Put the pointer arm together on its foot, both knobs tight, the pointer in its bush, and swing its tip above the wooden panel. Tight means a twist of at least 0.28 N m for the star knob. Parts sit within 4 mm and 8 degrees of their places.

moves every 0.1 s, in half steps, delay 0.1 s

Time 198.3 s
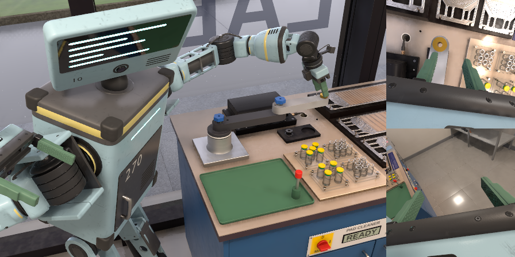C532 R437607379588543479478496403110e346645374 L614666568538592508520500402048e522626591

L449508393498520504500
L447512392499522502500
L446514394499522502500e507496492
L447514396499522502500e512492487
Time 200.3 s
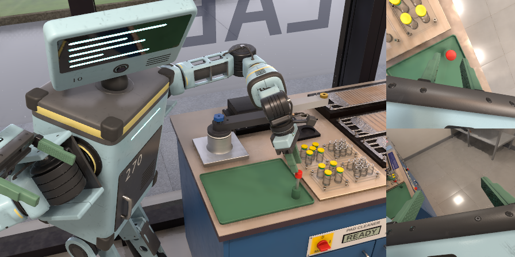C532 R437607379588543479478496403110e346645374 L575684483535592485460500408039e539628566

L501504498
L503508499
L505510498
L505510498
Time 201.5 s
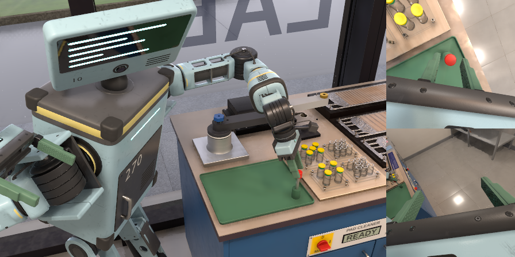C532 R437607379588543479478496403110e346645374 L577690482535592485460500408039e539631565

L503510497
L503506499
hold
hold
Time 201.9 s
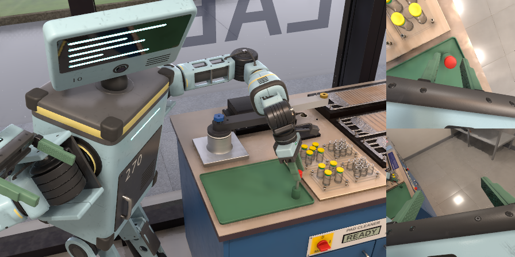C532 R437607379588543479478496403110e346645374 L578691482535592485460500408039e540631564

L500500500500500500461
hold
hold
hold
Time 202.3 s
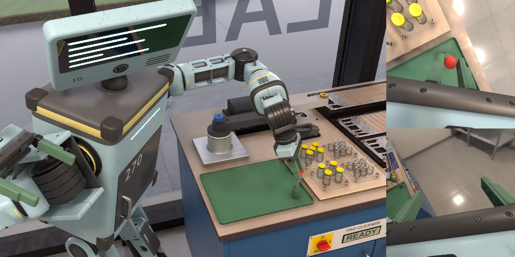C532 R437607379588543479478496403110e346645374 L578691482535592485460500408021e540631564

hold
L500486500
L500462500
L500440500
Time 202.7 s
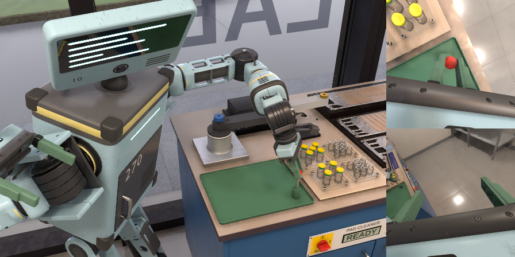C532 R437607379588543479478496403110e346645374 L578689482535592485460500408020e540630565

L499428502
L505424513501496498500
L515428532501490498500
L525438555500486500500e482474534
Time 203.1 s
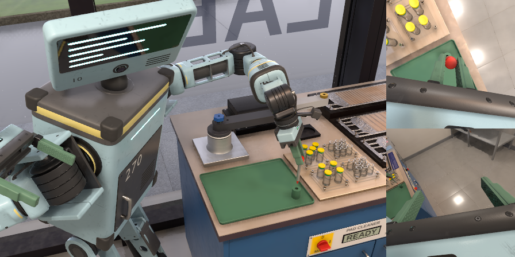C532 R437607379588543479478496403110e346645374 L578674484536592486462500408020e538624567

L534448576499482502500e476478544
L537454589500480500500e472486547
L538458591500480500500
L540464594502478501500
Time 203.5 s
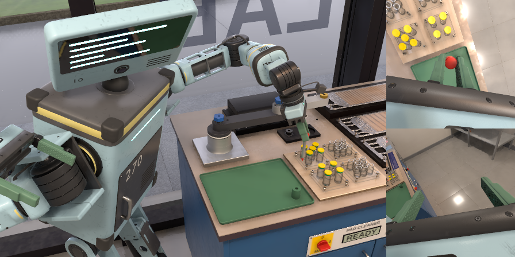C532 R437606379588543479478496403110e346645374 L585662500537592490474500403020e532621577

L540468594502478501500
L540466594500480500500
L541470596500480500500
L540472598501478498500e475494529
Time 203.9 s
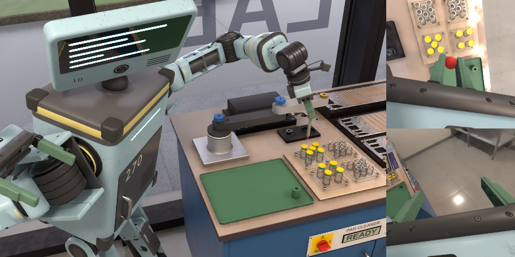C532 R437607379588543479478496403110e346645374 L594655521538593496490499401020e527621584

L540472598501478498500
L539472596500480500500
L539474596500480500500
L541476596502478501500
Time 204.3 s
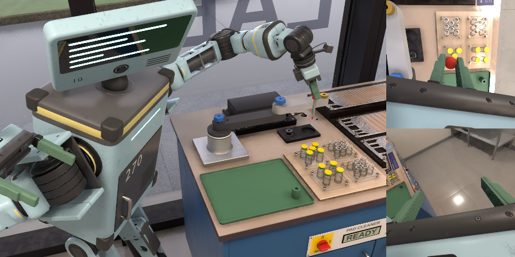C532 R437607379588543479478496403110e346645374 L602650542538593501505499400020e523620588

L542480599503478499500
L540484598501480498500e500492500
L540490598501480498500e501494498
L533494583501482498500e504496495
